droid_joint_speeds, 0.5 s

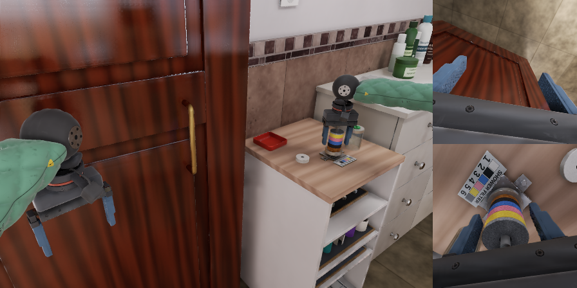R joints 119 73 -116 97 -82 90 -117, 730 -600 62, 0 1 -100, 67 75 0, 71. L joints 112 55 -97 103 -76 97 -131, 751 313 171, 0 0 -100, 0 100 0, 110. Torso joints 442. Base. Camera 244 397 596, 67 -57 -47, -65 -76 -1

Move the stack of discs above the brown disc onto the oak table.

[0.00, 0.00, 0.00, 0.00, -0.01, 0.00, 0.00, 0.60, 0.00, 0.00, 0.00, 0.00, 0.00, 0.00, 0.00, 0.00, 0.000, 0.000, 0.000, 0.000]
